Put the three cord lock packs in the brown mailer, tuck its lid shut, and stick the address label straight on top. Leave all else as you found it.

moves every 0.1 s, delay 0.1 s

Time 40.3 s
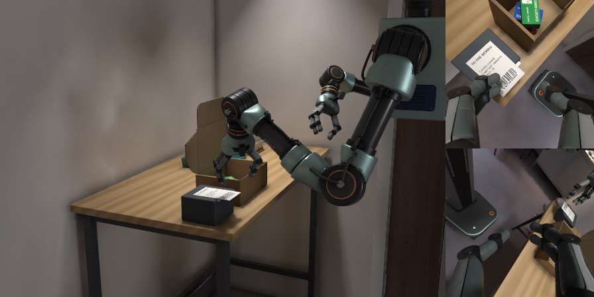C514 R581586663477568430417449478033t500474645i512524647m488524647e672566709 L509600588498590543597491523062t500540646i512461647m488461646e568588526

R457486515485514495500 L504497520504510501500t500488500i500512500m500512500
R451484516483515495500 L505497525505513501500t500497500i500502500m500502500
R451483515483516495500 L506497528506514502500t500493498i500505499m500505499
R451483515483516495500 L506496529506515502500t500499500i500501500m500501500
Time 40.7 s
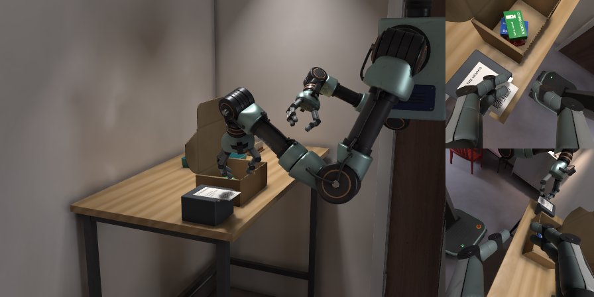C514 R561579669467552421411454507033t500474645i512524647m488524647e655578701 L510599598504587549599492506040t500529646i512472647m488472646e568590536

R452484515483516495500 L506497528506515502500t500494499i500505499m500504499
R452484515483516495500 L506499525506514501500t500500501i500502501m500502501
R451483516483517495500 L505503523505513501500t500497500i500503500m500502500
R451483515483517495500 L504507520505512502500t500501501i500500501m500501501
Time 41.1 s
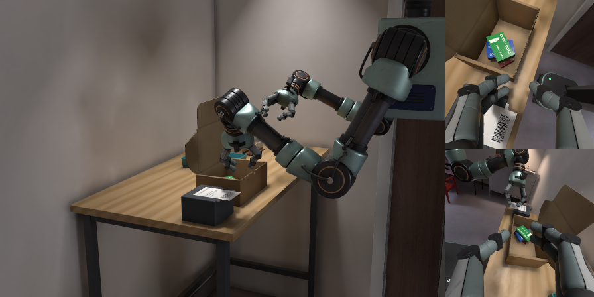C514 R539572676451534420413468539033t500474645i512524647m488524647e638581696 L513599610514583554598494483033t500525645i512475646m488475646e568590548

R452484515483516495500 L503510518505512501500
R453484514483516496500 L503512516505512501500
R456485513485515496500 L502513514505510501500t500501500
R466488511489512496500 L502510510503507501500
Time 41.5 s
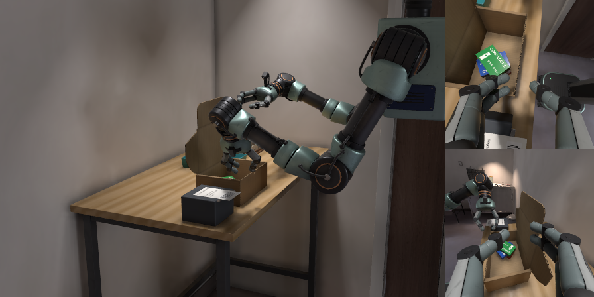C514 R517565683436518426424488563033t500474645i512524647m488524647e623580693 L514604619523579557594498465033t500525646i512475647m488476647e568589555

R476490508492509497500 L502507507502506501500
R489495504496506499500 L501503503
hold
hold
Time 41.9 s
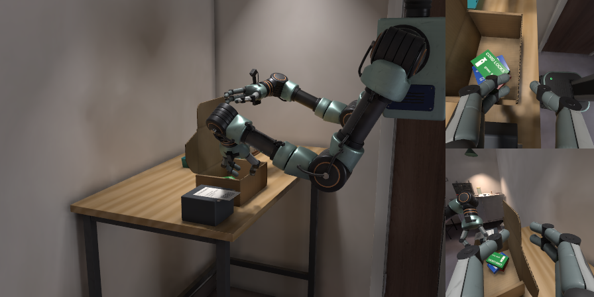C514 R507562686428513432431498572033t500474645i512524647m488524647e616578691 L514607622526578557591500459033t500526646i512475647m488476647e568588558

R501499499500500500500
hold
hold
hold
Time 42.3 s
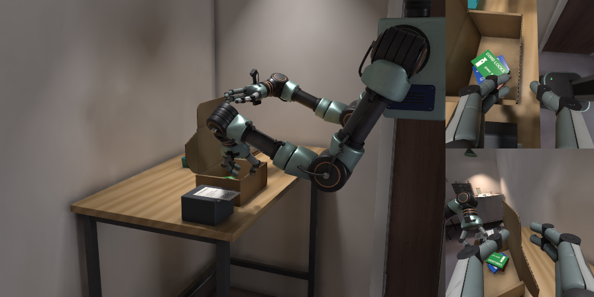C514 R507562686428513432431498572033t500474645i512524647m488524647e617578691 L514607621526578557591500459033t500526646i512475647m488476647e568588558

L501499500
R502498498
R501498498
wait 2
L501499499
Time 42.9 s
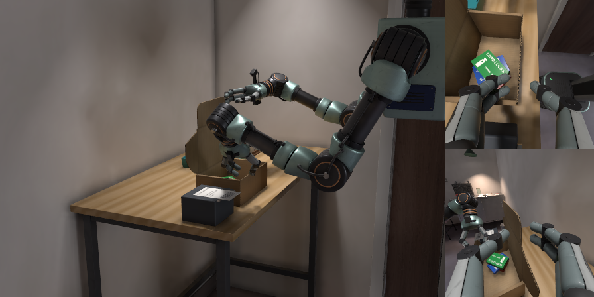C514 R507562686428513432431498572033t500474645i512524647m488524647e617578691 L514607622526578557591500459033t500526646i512475647m488476647e568588558

hold
R499499495502500502500t500504500i500495500m500495500 L502503501t500494500i500506500m500506500
R495500488504500504500 L503509506500501500500
R491501484505500504500t500504500i500495500m500495500 L504513509t500494500i500506500m500506500
R489502484503500503500t500504500i500495500m500495500 L504514510t500494500i500506500m500506500
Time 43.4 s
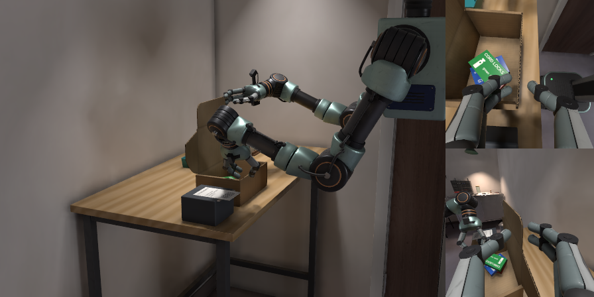C514 R506562683428513432431493572026t500478645i512521647m488520647e616579689 L515609624527578557591500458023t500521646i512480647m488481647e569588559

R488501486t500504500i500495500m500495500 L505513509t500495500i500506500m500506500
R489501488t500504500i500495500m500495500 L506512509t500495500i500506500m500506500
R492500491t500504500i500495500m500495500 L504508506t500495500i500506500m500506500
R497500495t500504500i500495500m500495500 L502504503t500495500i500506500m500506500
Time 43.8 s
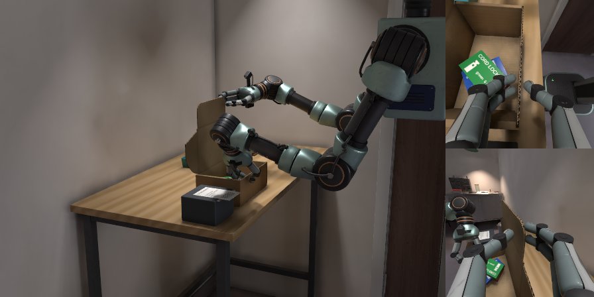C514 R500563677428513432431491572016t500482645i512515647m488515647e611580684 L517615628527578557591500458011t500514646i512487647m488487647e572589562

Rt500504500i500495500m500495500 Lt500494500i500507500m500506500
Rt500504500i500495500m500495500 L501499499t500495500i500507500m500506500
Rt500504500i500495500m500495500 Li500503499m500502499
Rt500504500i500495500m500495500 Lt500490495i500508496m500508496
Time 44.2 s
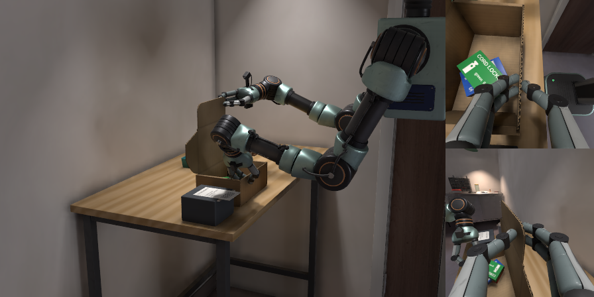C514 R500563677428513432431491572005t500487645i512510647m488509647e610580683 L517616628526578557591500458000t500510646i512492648m488492648e572589563

Rt500504500i500495500m500496500 Lt500481489i500515492m500515492
Rt500504498i500496498m500496498 Lt500475484i500520489m500521489
Rt500513493i500489494m500489494
R502499498504500503500t500522487i500482490m500483490 Li500521489
R504500497510498509500t500524486i500481490m500482490 L501500499m500521489
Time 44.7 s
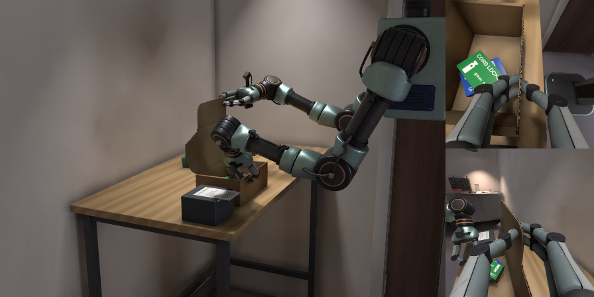C514 R500563677428513432431491572000t500490645i512506647m488506646e610580683 L517616628526578557591500458000t500507645i512493647m488493647e572589563

R507501497515497515500i500481490 L501501499
R508501496519497518500 L501502499
R509503496522497520500i500480489
R509504496523496520500i500479489m500484492
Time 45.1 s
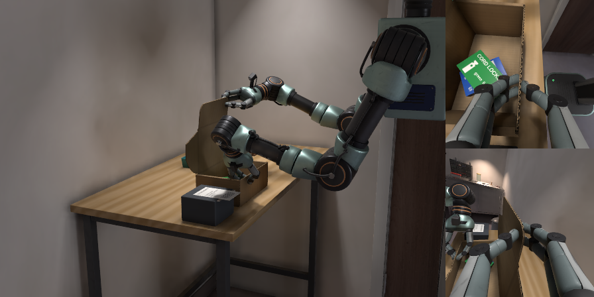C514 R502563675427512432433463565000t500491644i512507646m488504645e613581682 L517616628526578557591500458000t500507645i512494647m488493646e572589563

R509506496523496520500
R510509496523496520500t500521488i500476487m500486492
R510511497523497520500
R509513497523497520500
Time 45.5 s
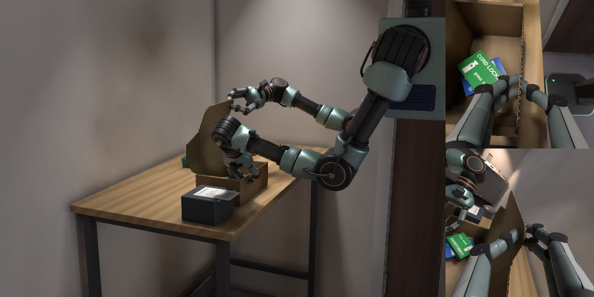C514 R506565673428512432448426543000t500492644i512510647m488503645e617583681 L517616628526578557591500458000t500507645i512493647m488493646e572589563

R508515498523496520500
R507515498524496521500
R506515499524497520500 L501501500500500500500
R505515499523497520500
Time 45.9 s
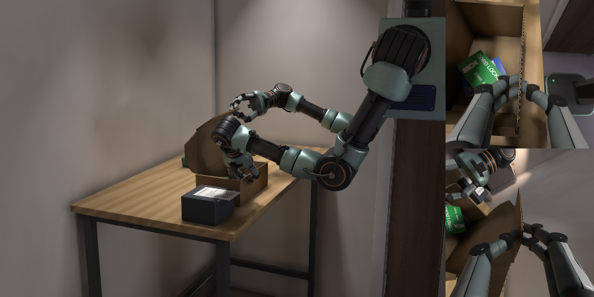C514 R510570672428512432473404512000t500492644i512509646m488504646e621586680 L517617628526578557591500458000t500507645i512494647m488493646e572589563

R503515500523497520500
R502515501523497520500
R500514501523496520500
R499514502522496520500 L501501499
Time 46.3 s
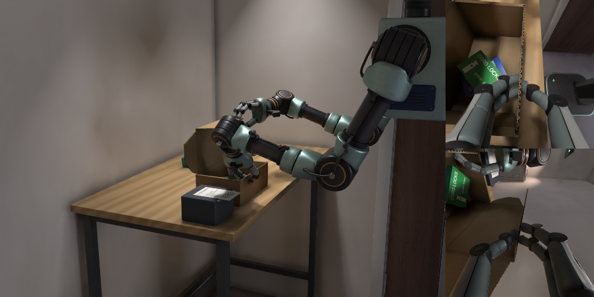C514 R511576671428512432504403478000t500491644i512508646m488504645e623588678 L517617628526578557591501458000t500507645i512494647m488493646e572589563

R498512502520497518500
R498510502517498515500
hold
R501498501497502496500
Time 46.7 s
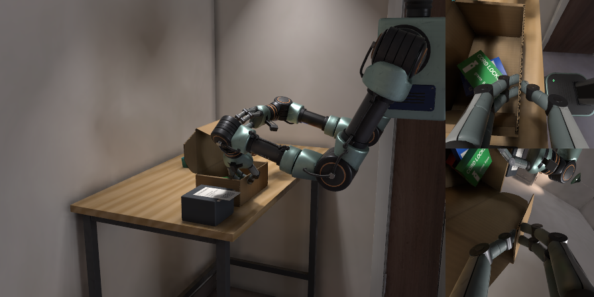C514 R510582671428512432531418453000t500491644i512508646m488503645e623588677 L517616628526578558591501458000t500507645i512494647m488493646e572589562

R503493500488503488500
R504491500483503483500
R503490500481504481500
R502489500480504481500t500523486i500479489m500486493
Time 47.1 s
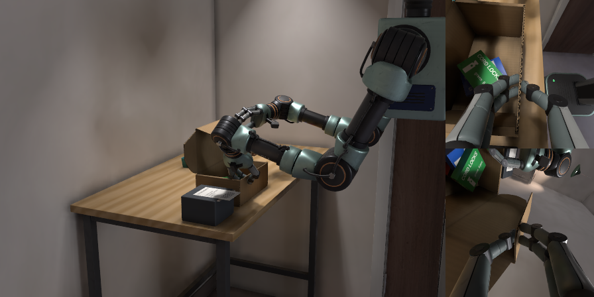C514 R511580671428513432518408464000t500491644i512507646m488504645e623588678 L517616628526577558591501458000t500507645i512494647m488493646e572589562

R502489500479504481500
R501488501480504481500
R500488501480504481500
R499488502480504481500t500522487i500480490m500483492
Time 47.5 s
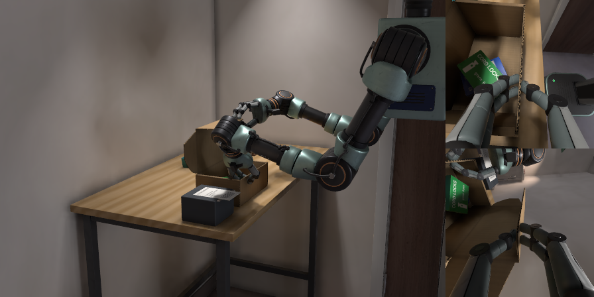C514 R511575671428513432488401494000t500491644i512506645m488505646e623587678 L517616628526577558591501458000t500507645i512494647m488493646e572589562

R498489502481504482500
R498491501485503486500
R499493501490502491500
hold
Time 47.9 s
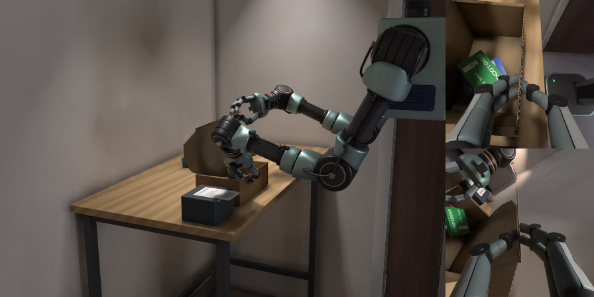C514 R510571672428513432464409521000t500491644i512505645m488505646e621586680 L517617628526578558591501458000t500507645i512494647m488493646e572589562

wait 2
Rt500512495i500490496m500491496 Lt500488494i500511495m500511495
R501498500t500499500i500499500m500499500 L501500499t500501500i500501500m500501500
Rt500498500i500501500m500501500 Lt500501500i500499500m500499500
R501498499t500498500i500502500m500503500 Lt500502500i500497500m500497500
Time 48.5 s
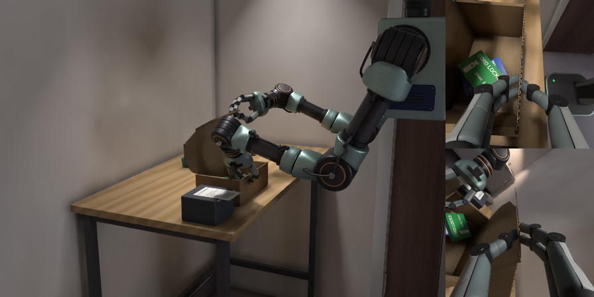C514 R509570672427513432461411525000t500490645i512506646m488506647e621586680 L517616628526578557591500458000t500509645i512493647m488493647e572589562

Rt500498499i500504499m500504499 Lt500503500i500496500m500496500
R503499500t500492500i500510500m500511500 L500498498t500508500i500491500m500492500
R510498506t500486500i500516500m500516500 L498490493t500515500i500485500m500485500
R516496514500500499500t500489501 L495482488
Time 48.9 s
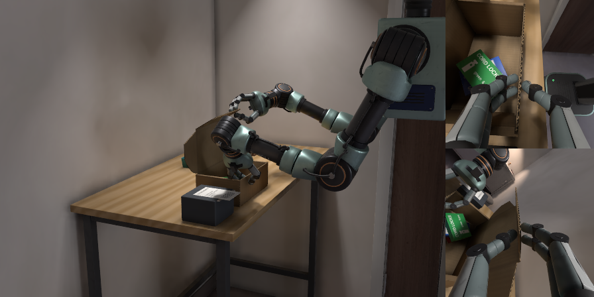C514 R510570672427513432461411525008t500486644i512511646m488511646e621586680 L517617628526578557591500458008t500513645i512488647m488488647e572589562

R518496518500502496500 L491476485500500501500m500492500
R514497518500505491500 L485472485500499502500
R507500516500508483500 L476467487500498504500
R499502513501510477500t500499500 L469463490500497506500
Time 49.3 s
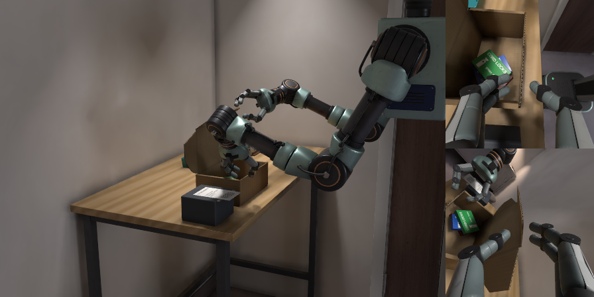C514 R516569680426518435456414526031t500475645i512524646m488524646e628585687 L512607622524578557591502459032t500525645i512476647m488476647e567588558

R496503513501512474500 L465461490500496507500
R495503513501513474500 L464460490500495507500
R496503513501513474500 L465461491500495507500
R496502514501513473500 L464460491500496507500
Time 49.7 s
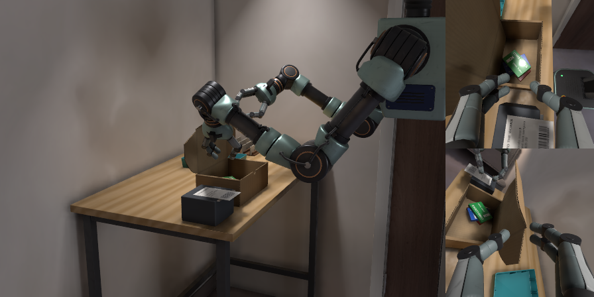C514 R515571686428546448433435535033t500474645i512524646m488524646e622581690 L497591618514580558593510464033t500526645i512476647m488476647e554581556

R496503513501513473500 L465469493499496507500
R495503512501513474500 L466478496500496507500
R496503511501510479500 L471486497500496507500
R498501508501508484500 L477491498500497506500
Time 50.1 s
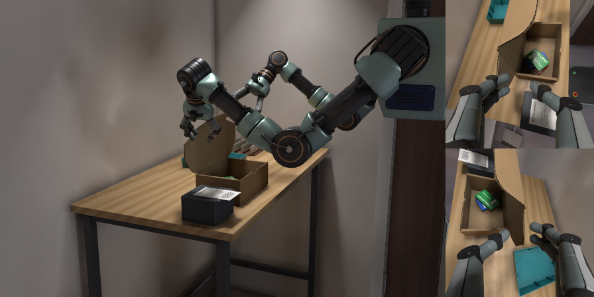C514 R513574693444573462421465549033t500474645i512524646m488524646e607575688 L481577615502581558593520470033t500526645i512475647m488476647e543571555

R500500504501504491500 L488496499500498503500
hold
hold
L502499500
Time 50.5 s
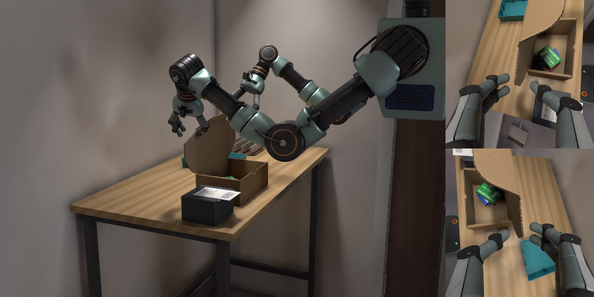C514 R512575695453581466420476555033t500474645i512524646m488524646e600570687 L474575615496581558593524472033t500526645i512475647m488476647e540568555

hold
hold
hold
R501500500
hold
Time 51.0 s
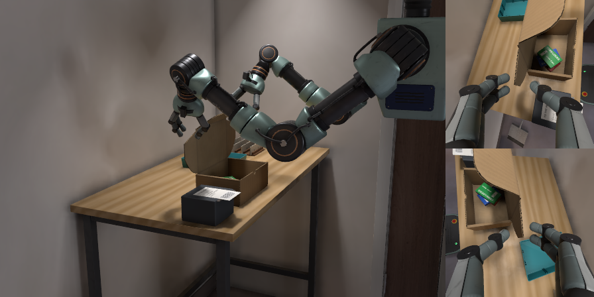C514 R512575695453581466420476554033t500474645i512524646m488524646e600570686 L474575615496581558593524473033t500526645i512475647m488476647e540569555

hold
hold
R497507497500501499500t500504500i500496500m500495500 L500506506500501500500t500496501i500506500m500506500
R493514494499502498500 L498513513499502499500
R492517493t500504500 L498516515t500495500i500506500m500506500
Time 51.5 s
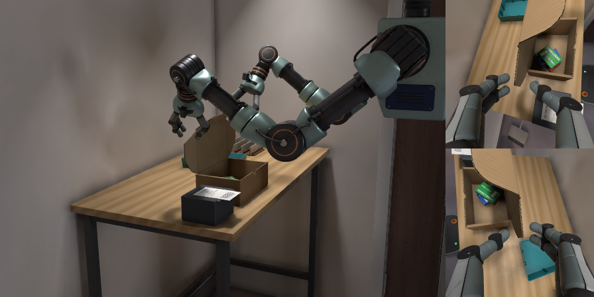C514 R511576695453582466420477555031t500475645i512524646m488523646e600571686 L474576616496581558593524472031t500525645i512477647m488477647e541569556

R492517493t500504500i500496500m500495500 L499517514t500494500i500506500m500506500
R492515493t500504500m500495500 L501516512500500500500t500494500i500506500m500506500
R493512493t500504500i500496500m500495500 L502514510t500494500i500506500m500506500
R497507496t500504500i500496500m500495500 L502508505t500494500i500506500m500506500
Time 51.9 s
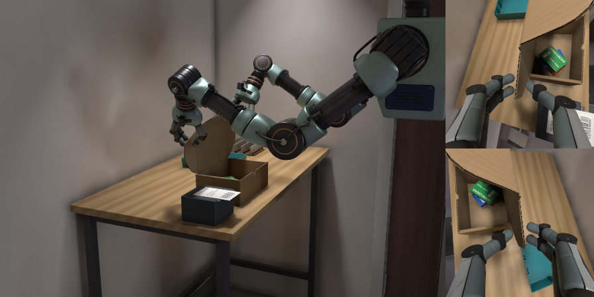C514 R507584692454582466420478556020t500481645i512519646m488517646e599572682 L473584623498582557593523471016t500518646i512484647m488485647e542569561

Rt500504500m500495500 L501502501t500494500i500506500m500506500
Rt500504500i500496500m500495500 Lt500494500i500506500m500506500
Rt500504500m500495500 Lt500494499i500507499m500506499
R501499499t500504500i500496500m500495500 Lt500498499i500502499m500502499
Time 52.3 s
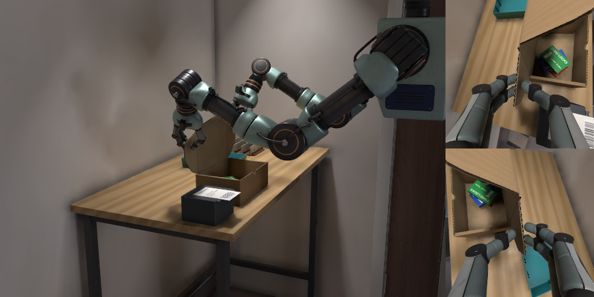C514 R506586691454582466420478556010t500486645i512515646m488511647e599572680 L473586624498582557593523471002t500511646i512491647m488491647e543569562

Rt500504500i500496500m500495500 Lt500492496i500507497m500507497
Rt500504501i500496501m500495500 Lt500484492i500512494m500512494
Rt500499500i500496500m500500499 Lt500479489i500516492m500516492
Rt500499500i500495500m500500499 Lt500480489
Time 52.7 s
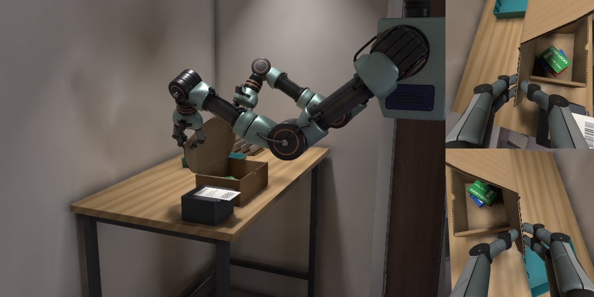C514 R506586691454582466420478556002t500490646i512510646m488507647e599572680 L473586624498582557593523471000t500509645i512493647m488493647e543569562

Ri500495500 Li500516492m500516492
Rt500510497i500496498m500493498
Rt500518492i500491495m500486495
Rt500522488i500486492m500483492 L501497499
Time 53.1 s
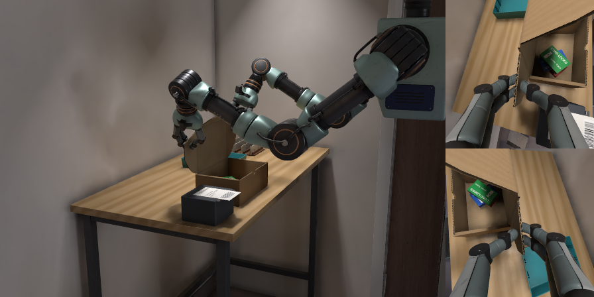C514 R506586691454582466420478556000t500489646i512507647m488507646e599572680 L473587624498582557593523471000t500508645i512493647m488493646e543569562

Rt500520489m500483491
Ri500485492m500482491
hold
R503499499498504498500 L503500499500496497500
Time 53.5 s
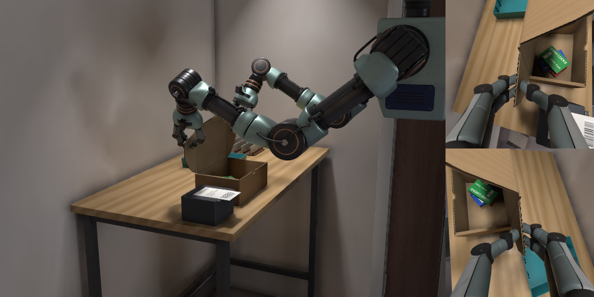C514 R506586691454582466420478556000t500492645i512507646m488506646e599572680 L473586624498582557593523471000t500508645i512493647m488493646e543569562

R506500497495510496500 L507500497500489493500
R509500494491516494500 L511500496501483489500
R511499492488521493500 L513499497502479486500
R510500490487523492500 L515499498502477485500
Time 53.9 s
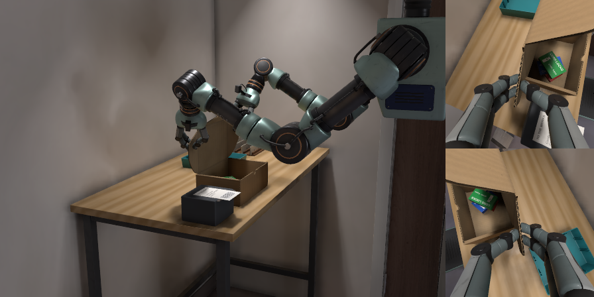C514 R509587690454582467431490571000t500492645i512506646m488506647e600574680 L476587623497582557599511489000t500508645i512494646m488493647e544571561

R509500488487523492500i500487494 L515499500501477484500
R507500486486523492500 L515499503502477484500i500514493m500518491
R505500486486523492500 L515499505502477484500
R504500486486523492500 L514499507502477484500
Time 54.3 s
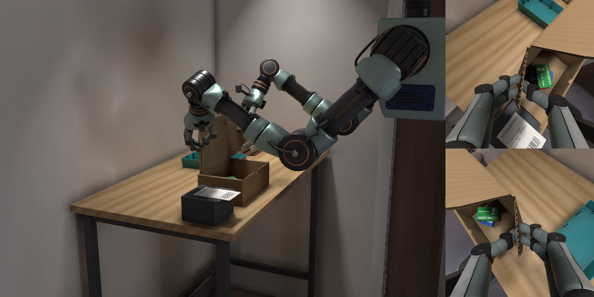C514 R512587685452581468460513591000t500492645i512506646m488506646e603578677 L482587623496582558596488525000t500508645i512495646m488493646e549575560

R503500485486524492500 L513500508503477484500
R502501485485524492500 L513500508503477484500
R501501485485523493500 L513500508503476484500m500516493
R502502485486523495500 L514501508505476486500
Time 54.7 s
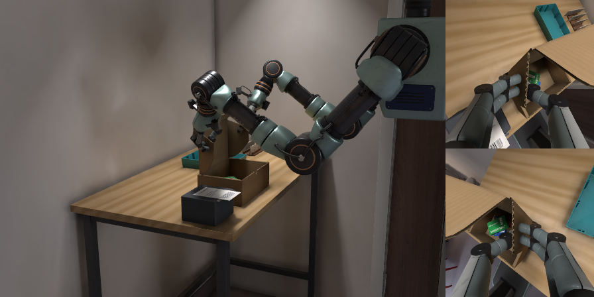C514 R513587680450581469497535594000t500490646i512505645m488506646e605581672 L487587625494581559576466555000t500509646i512495646m488493646e553578562

R505505484487522499500 L515504507507478489500
R508509483491518504500t500522488i500489495 L518508505509482495500
R512512484497511510500 L519512501511489504500t500477487i500513494
R514515487501504515500 L519514498511496510500
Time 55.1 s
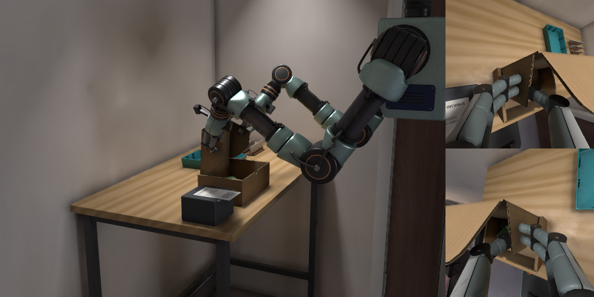C514 R516588675439575476523546586001t500489646i512506645m488508647e611586663 L492588626481575563553454571001t500511646i512494645m488492647e563584563

R513517489503500516500 L517516497510499512500
R512518490505499516500 L515517498510501513500
R511519491505498516500 L513518498510502514500
R510520492505498516500 L512519498510502514500
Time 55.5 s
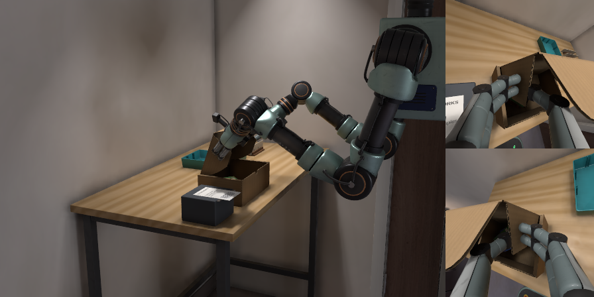C514 R521593672421560484514542589001t500489646i512507645m488508647e628594652 L498593624464560571561458567001t500511646i512493645m488491647e583593557

R508521492505498516500 L511520499510502514500
R507521493506498516500i500488496m500479490 L510521499509502514500i500513495m500519491
R506522494506498516500 L508522499509503514500
R504522494505497515500 L507521500509503513500
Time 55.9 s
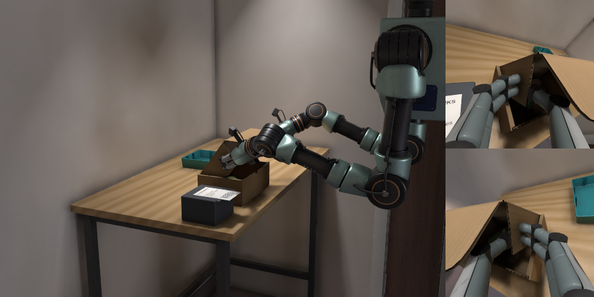C514 R525600670409540490505533594001t500489646i512507645m488508647e646596643 L503599622451540577571467562001t500510646i512493645m488491647e600596549

R503521495505497514500 L506520500509502513500
R503515497504498510500 L504515500506502509500
R501509498 L502509501
R500504498499498501500
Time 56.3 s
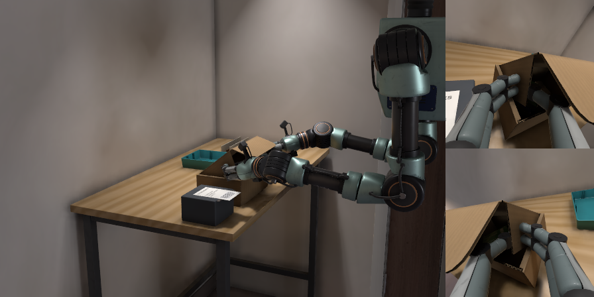C514 R527606669403524493499526597001t500489646i512507646m488508647e655595639 L504605622446524580576474559002t500510646i512493646m488491647e609596544

hold
hold
Rt500512495i500494498m500489495 L501502502t500488495i500507498m500510496
R499501499t500501500i500499500m500499500 L501501502t500501500i500501500m500501500
Rt500499500i500502500m500502500 Lt500502500i500499500m500499500
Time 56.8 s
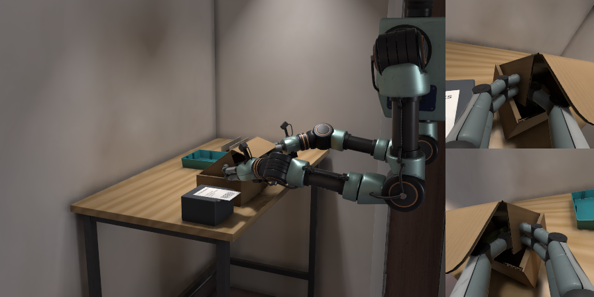C514 R527606669403523493499526597002t500489646i512508646m488508647e655595639 L504606622446524581576474559002t500511646i512492646m488491647e609596544

Rt500497500i500503500m500503500 Lt500502500i500497500m500497500
Rt500497499i500504500m500504500 Lt500503500i500496500m500496500
R501499499t500493499i500508500m500509499 L501499499500501500500t500507499i500491500m500491499
R510495500t500486499i500517500m500517498 L506495492t500514499i500481500m500483499
